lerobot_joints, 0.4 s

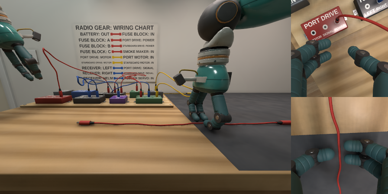R joints 116 68 -91 123 94 -75 78, 424 -152 -1, 0 -1 -100, 100 1 0, 13, tips 0 -16 129, 12 14 131, -12 14 131. L joints 107 99 -75 98 -71 73 -95, 540 389 126, 27 -20 -94, -48 -88 5, 26, tips 0 22 146, 12 -21 147, -12 -21 147. Torso joints 396. Base. Head 0 13. Camera 190 0 124, 98 0 -22, 0 -100 0
{"right_j1.pos": 116.2, "right_j2.pos": 67.9, "right_j3.pos": -91.2, "right_j4.pos": 122.6, "right_j5.pos": 94.2, "right_j6.pos": -74.7, "right_j7.pos": 78.1, "right_grip.pos": 10, "right_thumb_x.pos": 0.0, "right_thumb_y.pos": -15.8, "right_thumb_z.pos": 129.4, "right_index_x.pos": 11.5, "right_index_y.pos": 14.1, "right_index_z.pos": 130.5, "right_middle_x.pos": -11.5, "right_middle_y.pos": 14.0, "right_middle_z.pos": 130.7, "left_j1.pos": 107.3, "left_j2.pos": 99.3, "left_j3.pos": -75.0, "left_j4.pos": 97.5, "left_j5.pos": -71.1, "left_j6.pos": 73.4, "left_j7.pos": -94.7, "left_grip.pos": 21, "left_thumb_x.pos": 0.0, "left_thumb_y.pos": 22.5, "left_thumb_z.pos": 146.0, "left_index_x.pos": 11.5, "left_index_y.pos": -21.3, "left_index_z.pos": 146.5, "left_middle_x.pos": -11.5, "left_middle_y.pos": -20.8, "left_middle_z.pos": 146.8, "t1.pos": 395.6, "forward.pos": 0.0, "left.pos": 0.0, "turn_left.pos": 0.0, "pan.pos": 0.0, "tilt.pos": 12.5}

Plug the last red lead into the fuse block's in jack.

{"right_j1.pos": 116.0, "right_j2.pos": 67.9, "right_j3.pos": -91.3, "right_j4.pos": 122.6, "right_j5.pos": 93.8, "right_j6.pos": -74.5, "right_j7.pos": 78.2, "right_grip.pos": 3, "right_thumb_x.pos": 0.0, "right_thumb_y.pos": -10.7, "right_thumb_z.pos": 129.2, "right_index_x.pos": 11.5, "right_index_y.pos": 9.2, "right_index_z.pos": 130.4, "right_middle_x.pos": -11.5, "right_middle_y.pos": 9.1, "right_middle_z.pos": 130.5, "left_j1.pos": 107.3, "left_j2.pos": 99.3, "left_j3.pos": -75.0, "left_j4.pos": 97.5, "left_j5.pos": -71.1, "left_j6.pos": 73.4, "left_j7.pos": -94.7, "left_grip.pos": 21, "left_thumb_x.pos": 0.0, "left_thumb_y.pos": 22.6, "left_thumb_z.pos": 145.9, "left_index_x.pos": 11.5, "left_index_y.pos": -21.5, "left_index_z.pos": 146.5, "left_middle_x.pos": -11.5, "left_middle_y.pos": -20.8, "left_middle_z.pos": 146.7, "t1.pos": 395.5, "forward.pos": 0.0, "left.pos": 0.0, "turn_left.pos": 0.0, "pan.pos": 0.0, "tilt.pos": 12.5}
